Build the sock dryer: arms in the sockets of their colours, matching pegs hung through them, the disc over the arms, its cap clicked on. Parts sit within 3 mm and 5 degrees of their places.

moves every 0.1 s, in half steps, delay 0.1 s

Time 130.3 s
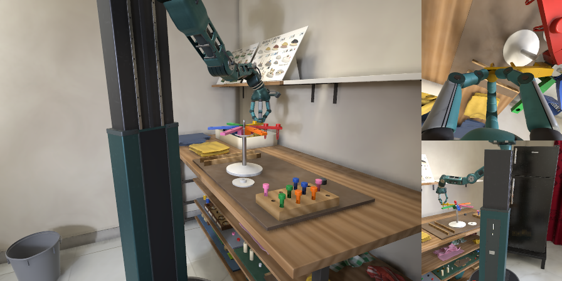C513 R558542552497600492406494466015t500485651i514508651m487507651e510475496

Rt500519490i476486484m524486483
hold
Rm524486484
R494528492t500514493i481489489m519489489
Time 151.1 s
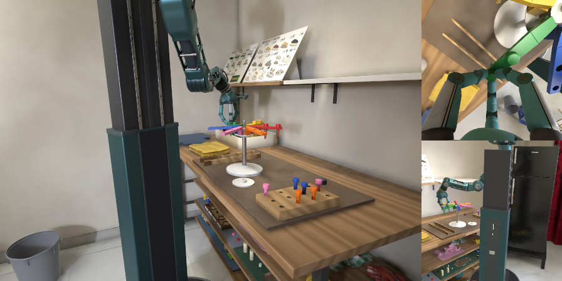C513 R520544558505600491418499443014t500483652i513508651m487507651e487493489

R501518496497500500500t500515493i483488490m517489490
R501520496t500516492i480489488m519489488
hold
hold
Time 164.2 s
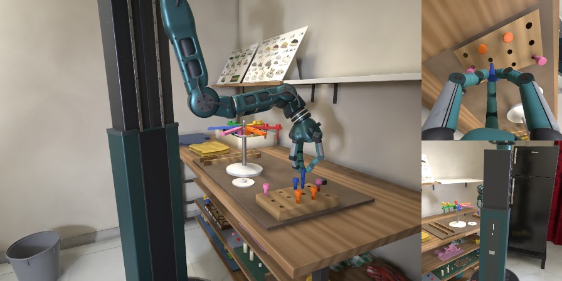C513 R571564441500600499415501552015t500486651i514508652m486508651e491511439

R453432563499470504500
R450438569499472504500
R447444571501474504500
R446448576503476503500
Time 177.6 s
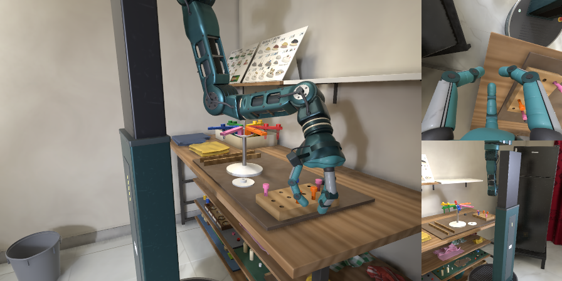C513 R560566385500600500486500599032t500476652i521512652m479512653e506510444

B506500572
B505500568
B505500564
B505500560
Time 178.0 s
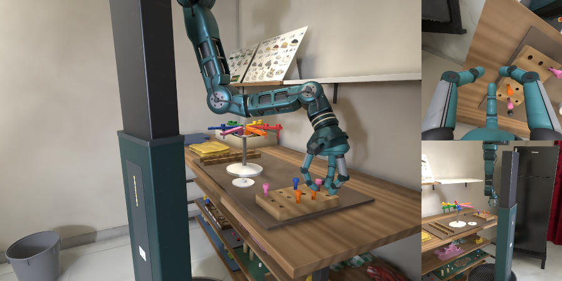C513 R573566406500600500465500594032t500476652i521512652m479512653e508510452

B504500556
B503500551
B503500546
B503500540
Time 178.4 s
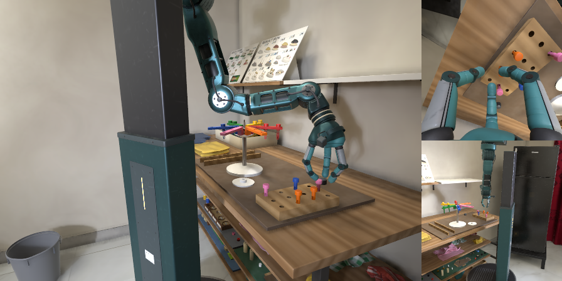C513 R580566424500600500451500587032t500476652i521512652m479512653e508510459

B503500534
B503500528
B502500523
R499500498 B501500517
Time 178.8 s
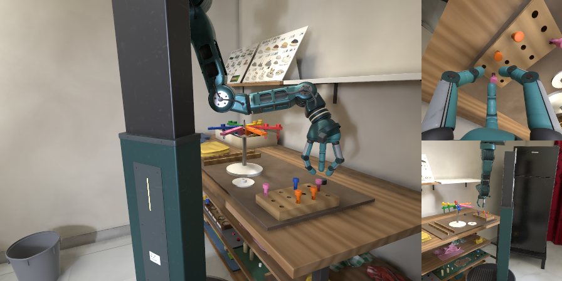C513 R583566435500600500443500582032t500476652i521512652m479512653e508510463

R499500496 B501500511
B500500505
B496500507
B488500517
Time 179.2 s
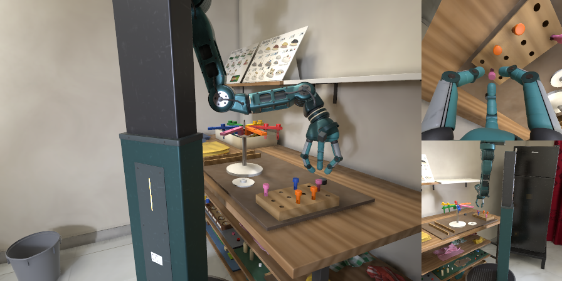C513 R583566437500600500441500581032t500476652i521512652m479512653e508510464

R498500501 B479500532
B470499545
R495498496 B463498556
B457498564
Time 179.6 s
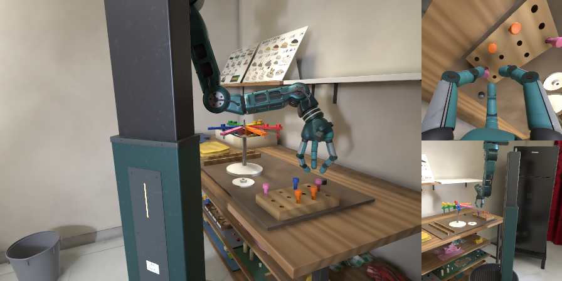C513 R579566440500600499433500574032t500476652i521512652m479512653e502510459

B454497569
R502500499 B452497574
B452497573
B453497571
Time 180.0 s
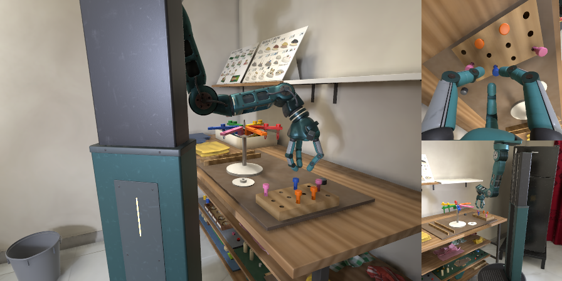C513 R568566444500600500417500556032t500476652i521512652m479512653e489510443

B456497566
B461498558
B468498547
B476499537
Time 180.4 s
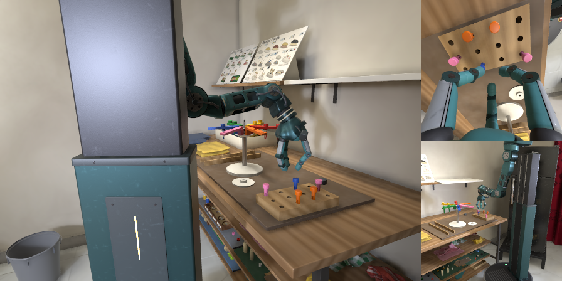C513 R560566445500600500408500540032t500476652i521512652m479512653e482510430

B484499523
B493499510
R500500502
hold
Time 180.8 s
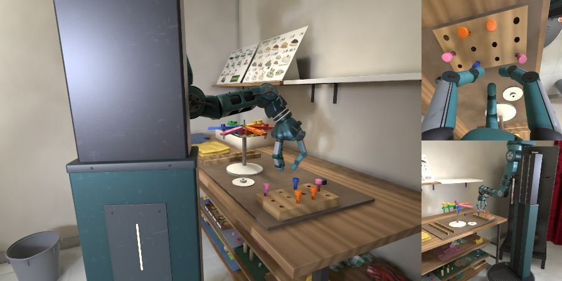C513 R558566445500600500407500536032t500476652i521512652m479512653e480510427

hold
hold
hold
R510492502 B500500500
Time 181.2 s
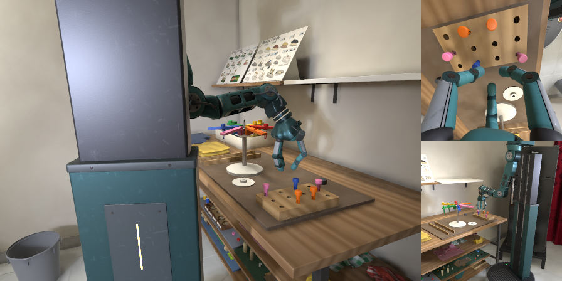C513 R558566445500600500407500536032t500476652i521512652m479512653e480510427

R522488507500502500500
R539504512
R549522514500502500500
R539530510
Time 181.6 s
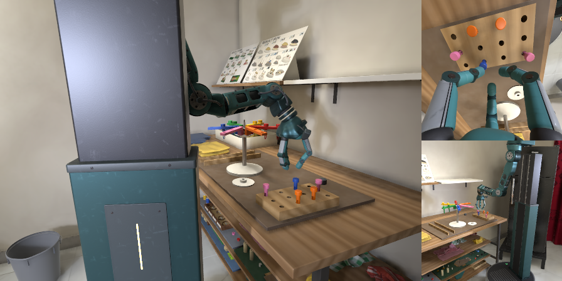C513 R564566447500600500407500537032t500476652i521512652m479512653e485509429

R520528503
R506516500
hold
hold
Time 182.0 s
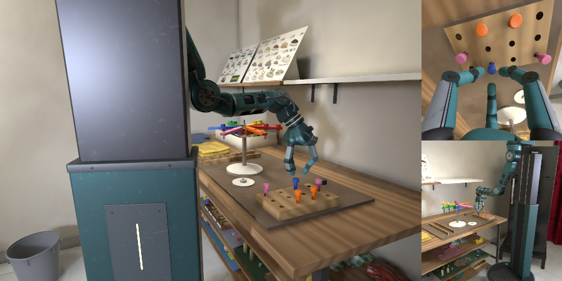C513 R568571448500600500407500537032t500476652i521512652m479512653e491506431

hold
R500516504
R502532504
R500534502
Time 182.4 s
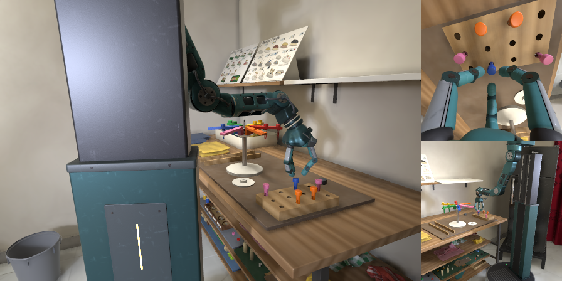C513 R569574449500600500407500537032t500476652i521512652m479512653e492506431

R500528502t500502500i498499500m503499500
R498518502t500504500i496498500m504497500
hold
R500502498t500504500i496498500m505497500
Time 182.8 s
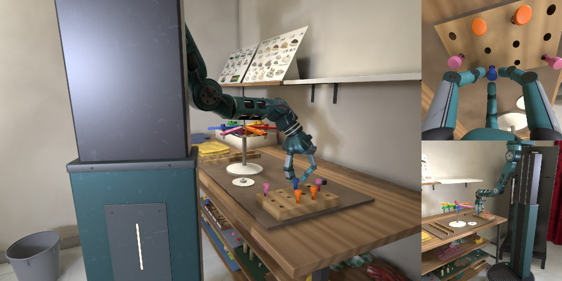C513 R569579449500600500407500537026t500478652i519511652m482511653e492506432

Rt500504500i496498500
R500500500t500504500i496498500m503498500
Rt500503499i496497498m505497498
Rt500510495i486492492m515492492
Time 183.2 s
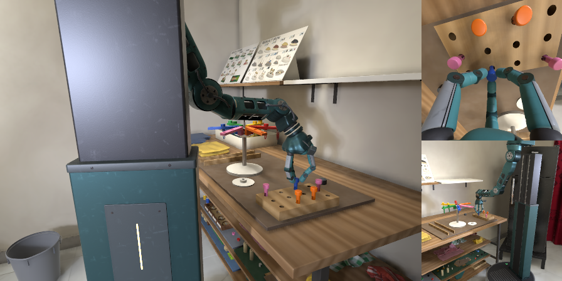C513 R569579449500600500407500537018t500482652i515509653m485508653e492506432

R500496500t500517491i478487485m523487485
R498478500i479488486
R498454500t500510495i486492492m514492491
R492432506500494502500i487492493m514492492
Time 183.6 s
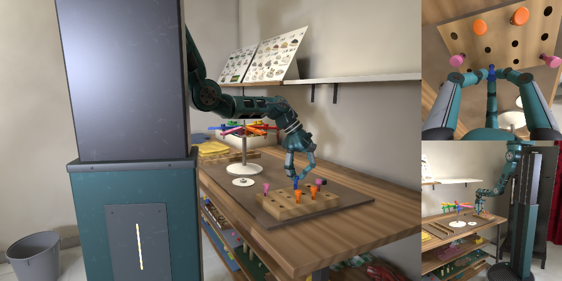C513 R568574449500600500407500537015t500484651i513508651m487507652e491506431

R485418517500486504500
R469416531498478506500t500513494i484491491m517490490
R456418544498474508500t500514493i482489489m519489488
R448424552498472508500t500516491i480488487m521488486
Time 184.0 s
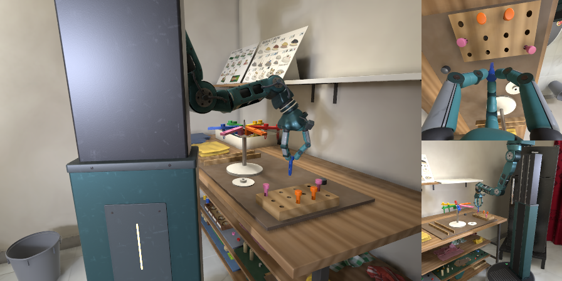C513 R562555455497600499403497523015t500484651i514508651m487507652e488507432

R445430557500474506500m520488486
R441434561500476504500
R441436563500476504500i480488487m521488486
R439440565502476504500t500517491i479487486m522487485
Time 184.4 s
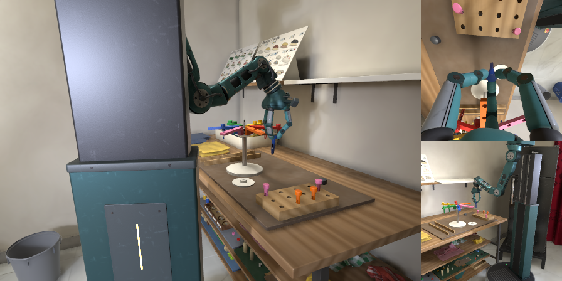C513 R549540468495600498400495504014t500484651i513508651m487507651e485508436

R439446567502476504500
R437450571500476502500i478487485
R435452573502478500500
R435458573502478500500
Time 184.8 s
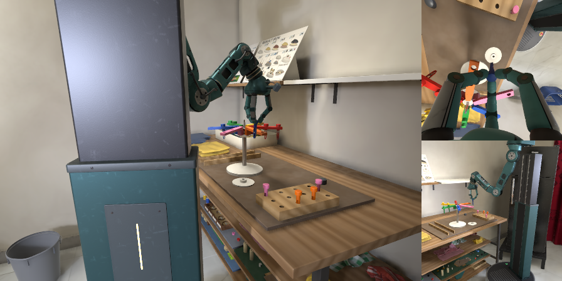C513 R535529483495600498401494486014t500484651i513508651m487507651e483507442

R433462573502480500500
R431468575502480498500t500515492i481489488m519488487
R432474577504480498500t500511495i486491492m515491491
R432478577504480498500i485491492m515491491
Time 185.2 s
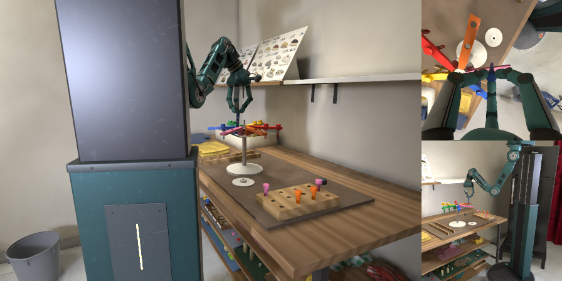C513 R520522500497600499405497470014t500484651i513508651m487507652e479504451

R430484579502480498500t500512494i485491491m515490490
R428492580502480496500m515491491
R430500577502480496500
R435510571502480494500t500511494i486491491
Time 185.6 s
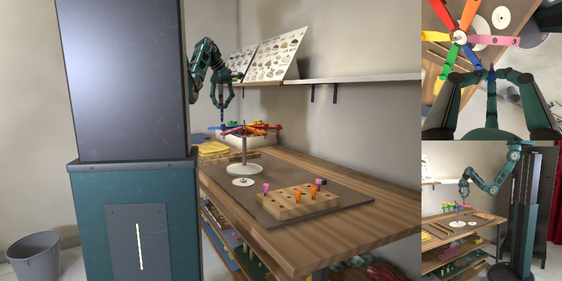C513 R505520517500600499410500456015t500484651i514508651m487507652e473501460

R445520563500480494500
R462526542500484496500t500513493i484489490m517489489
R483526519502492496500t500516492i481488488m520488487
R496518504502496498500t500515492i482488488m519488487
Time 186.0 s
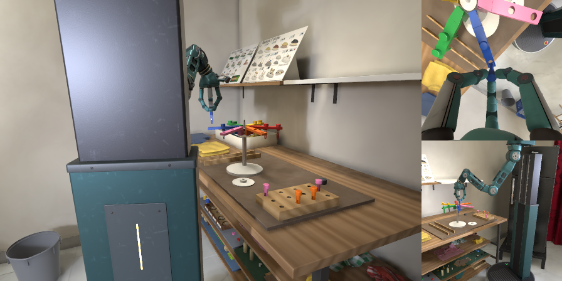C513 R496525527505600499416503446015t500484651i513508651m487507652e468501462

Rt500513494i484490491m516490490
Ri484490491m516490490
R500498500i484490491m516489490
Ri484489491m516490490
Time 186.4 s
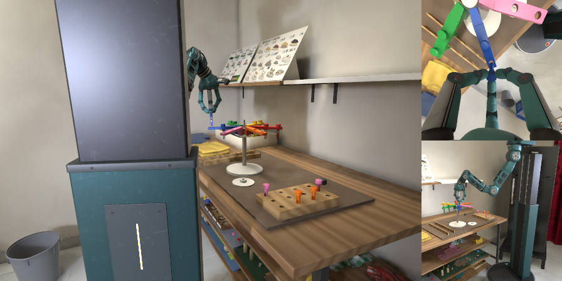C513 R496526527505600499416503445015t500484651i514508651m487507652e468501461

Ri485490491m516490490
R500504500t500512494i485490491m515490491
R500512502502500500500i486490491m515490491
R500522502504500500500i486490491m514490491
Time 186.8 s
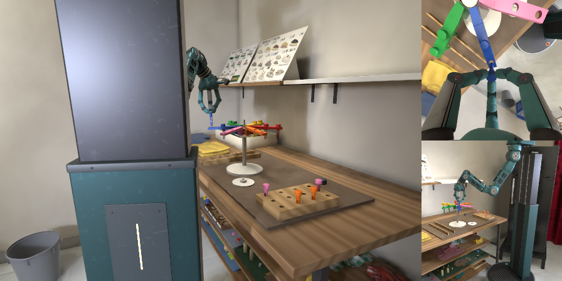C513 R496527527505600500416504445015t500484651i514508652m487507652e468502461

R500530500i486490491m514490491
R502540498i487490491m514490491
R502548500i487490491m514490491
R502550500500500498500i487490492m514490491
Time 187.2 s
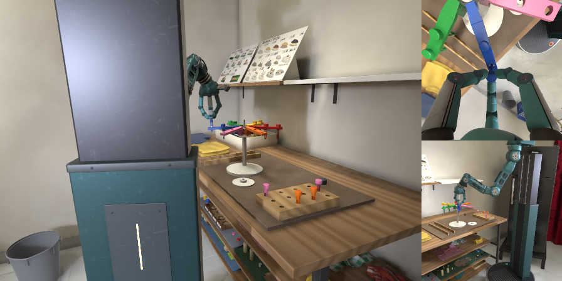C513 R496534528505600502416505445015t500484651i513508651m487507651e467503458

R500556498498500494500t500515492i483488489m518488488
R498554498496500492500t500518490i478486486m523485484
R498550500496500490500t500521488i475484482m526484481
R498538500498500492500t500522488i475483482m526483481
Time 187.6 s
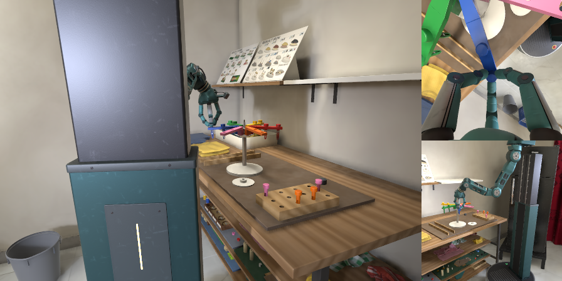C513 R496542528511599501417509445014t500484651i513508650m488507650e466505455

R500528496498500496500i473484481m527484481
Rt500523487i472484479m528484479
R502526498
hold
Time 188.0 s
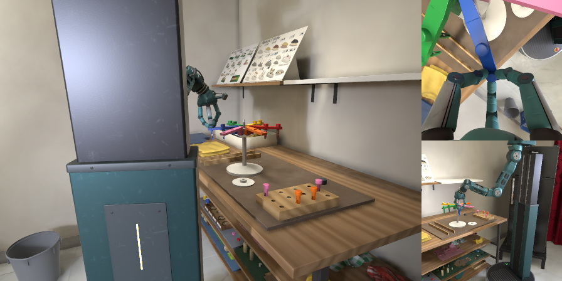C513 R496542528513599501417511445014t500484651i513508650m488507650e465505455

Rt500523486i471483479m529484479
Rt500524486i471483478m529483478
hold
R502522498496500502500t500513494i484491491m516491491
R502514498496500506500t500499500i499500500m501500500
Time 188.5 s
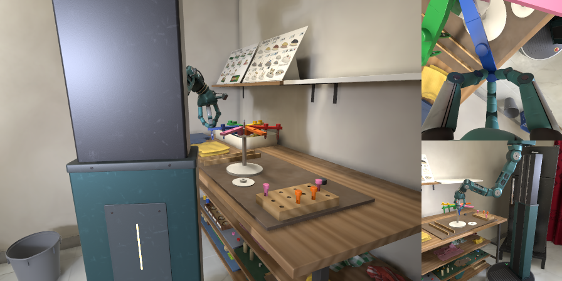C513 R496542528512599501417511445014t500484651i513508650m488507650e465505455

R504508498498500510500i501500500m499500500
R504500498501500512500t500499500i501501500m499501500
R502498498500500508500t500498500i501501500m499501500
R500498498t500497500i502501500m499501500
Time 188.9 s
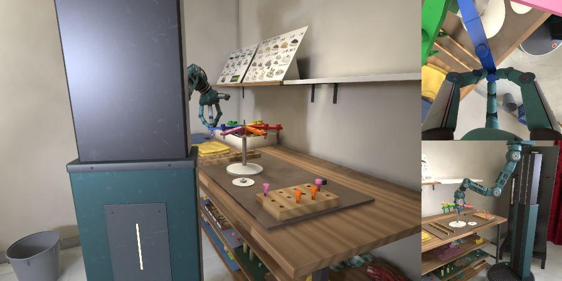C513 R497542528505600501416505445019t500482651i515509651m485508651e467505455

Rt500496500i502501500m498501500
Rt500496500
Rt500498500i502501500m497502500
hold
Rt500499501i503501501m497502501
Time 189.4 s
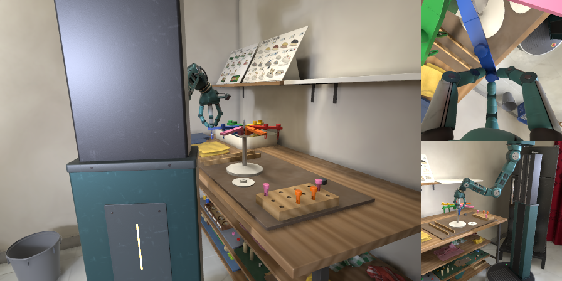C513 R497542527505600501416505445025t500477651i517510651m484509651e467505455

R500488500m497502501
R502466498500500502500t500499501i502501501
R519454485500504504500t500499501i502501501m498501501
R546456462498510506500
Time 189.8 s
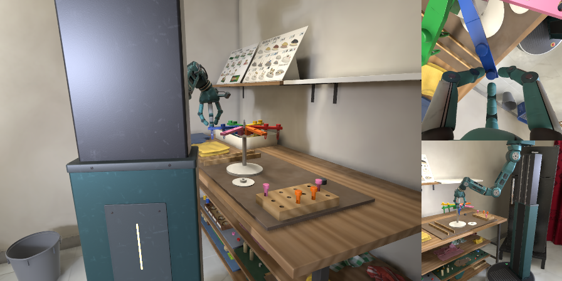C513 R497537527504600501416504446030t500476652i520511652m480512651e468504456

R567466443498514508500
R579480434498514506500
R583490430498514504500
R583498428498514504500
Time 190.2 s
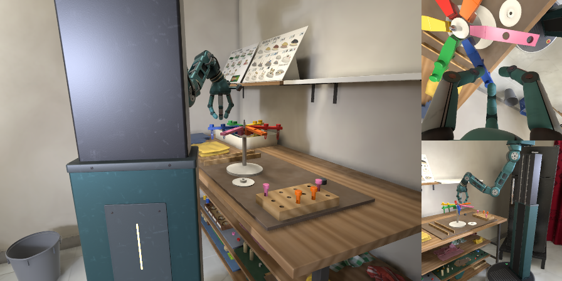C513 R512531514499600500411500454032t500476653i521512652m479512652e475505452

R581502428498512504500
R581504430498512502500
R581508430498514500500
R579512428496514500500
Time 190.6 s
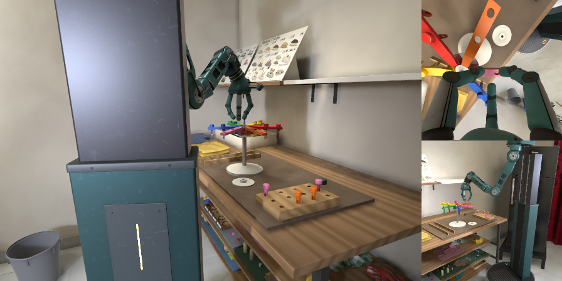C513 R530531499497600500407497463032t500476653i521512652m479512652e482506446

R577516426496514502500
R577518426498516502500
R575524428498514500500
R575530430498514498500
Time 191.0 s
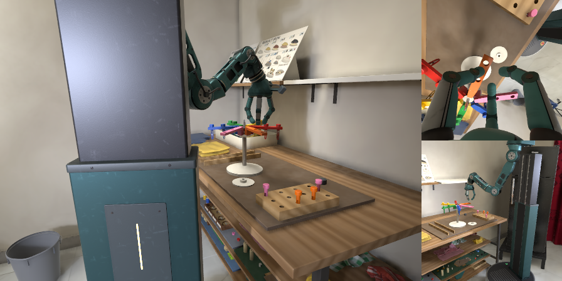C513 R547535482495600499403494474032t500476653i521512652m479512652e488505440

R573538430498514498500
R571544431498514498500
R567548433500514496500
R565552435500514496500
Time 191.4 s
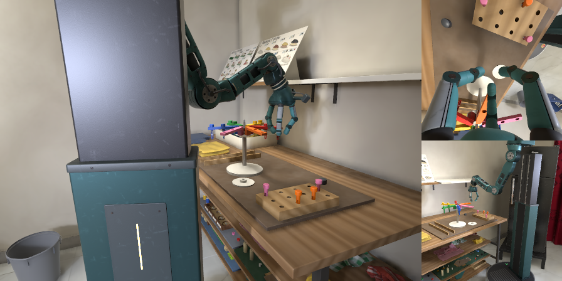C513 R563544467495600498401494485032t500476653i521512652m479512652e493504435

R563558435500514496500
R561562437500514494500
R557564441500512494500
R553570445502512494500
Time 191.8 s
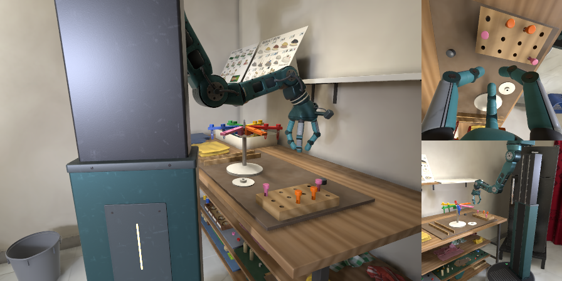C513 R577557453497600498400497495032t500476653i521512652m479512652e500502431

R546566458502510494500
R533556470502508496500
R517538483502506496500
R506516494
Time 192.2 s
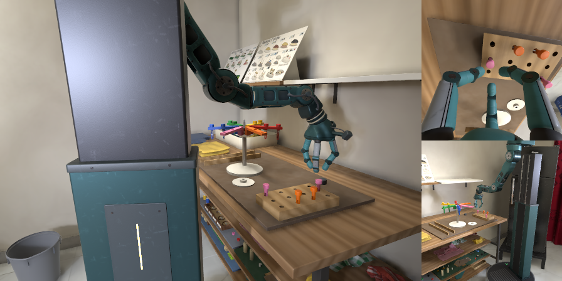C513 R585569445499600500400499502032t500476653i521512652m479512652e505499430

hold
hold
hold
hold
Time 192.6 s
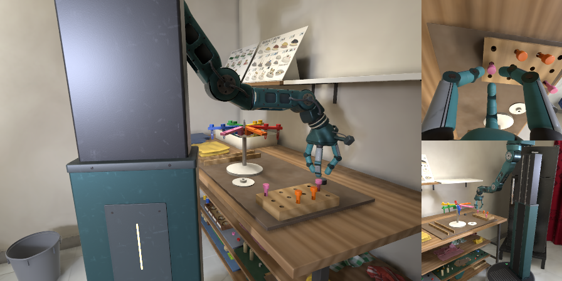C513 R586571444500600500400500503032t500476653i521512652m479512652e506499429

R500516504
R498530506498500502500
R500532504
R500528502t500503500i498499500m502499500
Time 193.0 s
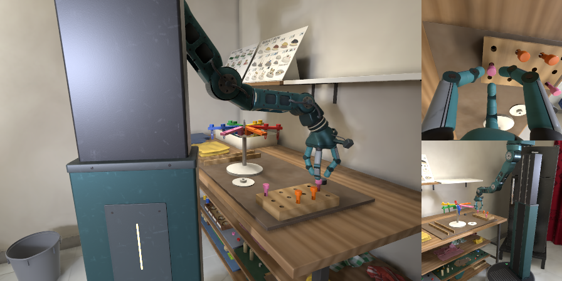C513 R586575444499600500400499503032t500476653i521512652m479512652e508497431

R500518500t500506500i496498500m504498500
hold
R500502498t500506500i496498500m504498500
Ri496498500m504498500
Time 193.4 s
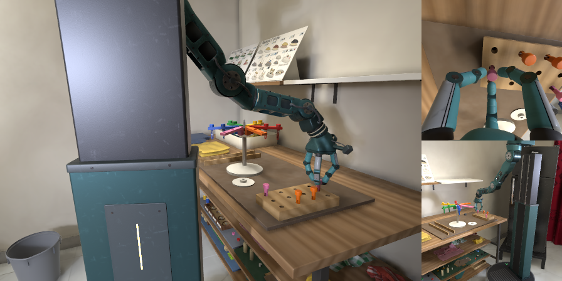C513 R586579444499600500400499503023t500481653i518510652m482510652e509496431

Rt500501500i499500500m501500500
Rt500506497i492495496m507496496
Rt500512494i485491492m514492492
R498496500t500515493i482490490m517490490
